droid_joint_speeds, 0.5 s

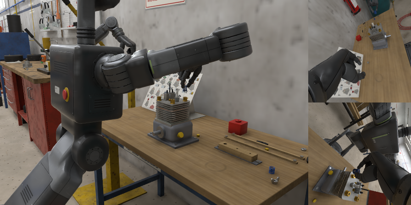R joints 116 42 -103 93 -31 95 48, 384 -129 1043, 3 42 -91, -100 7 1, 5, tips 15 33 125, 16 61 126, 6 44 67, -10 41 60, -21 40 55. L joints 86 74 -45 96 114 -96 -30, 410 364 1113, -1 0 -100, -50 87 0, 15, tips 15 -26 124, 15 -68 125, 7 -43 74, -10 -40 66, -22 -39 60. Torso joints 252. Base. Camera -352 -892 1233, 58 78 -24, 80 -60 -1

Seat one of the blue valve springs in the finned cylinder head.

[-0.06, -0.54, 0.02, -0.30, 0.07, -0.23, 0.14, 1.00, 0.001, 0.001, -0.001, 0.002, -0.003, 0.000, 0.000, 0.000, 0.000, 0.000, 0.000, 0.000, -0.001, 0.000, -0.002, 0.01, 0.00, 0.00, 0.00, 0.00, -0.01, 0.01, 0.85, 0.000, 0.000, 0.000, 0.000, 0.000, 0.000, 0.000, 0.000, 0.000, 0.000, 0.000, 0.000, 0.000, 0.000, 0.000, -0.002, 0.000, 0.000, 0.000]
